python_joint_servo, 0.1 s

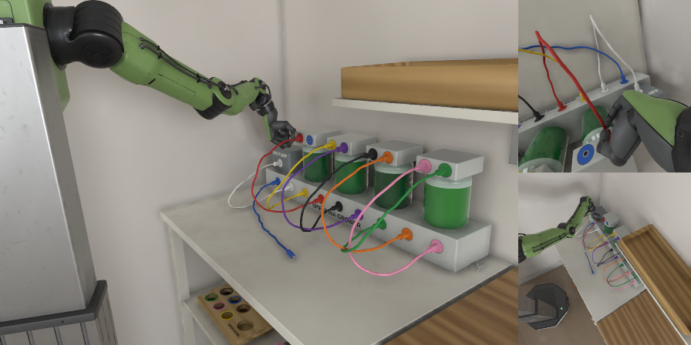R joints 45 42 42 -80 -78, 472 -675 231, -40 -81 -43, 49 21 -85, 0, tips 17 36 106, 19 55 108, 7 45 64, -10 43 56. Torso joints 890. Base. Camera -797 -334 508, 95 -16 -28, -18 -98 -6
arm.servo_j([0.778, 0.724, 0.734, -1.396, -1.369])
arm.gripper.move(0.000)
arm.move_thumb(0.017, 0.036, 0.106)
arm.move_index(0.019, 0.055, 0.108)
arm.move_middle(0.007, 0.045, 0.064)
arm.move_ring(-0.010, 0.043, 0.056)
torso.move(0.890)
base.move(0.000, 0.000, 0.000)

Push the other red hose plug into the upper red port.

arm.servo_j([0.779, 0.724, 0.732, -1.393, -1.370])
arm.gripper.move(0.011)
arm.move_thumb(0.017, 0.028, 0.107)
arm.move_index(0.017, 0.066, 0.108)
arm.move_middle(0.006, 0.045, 0.072)
arm.move_ring(-0.010, 0.040, 0.064)
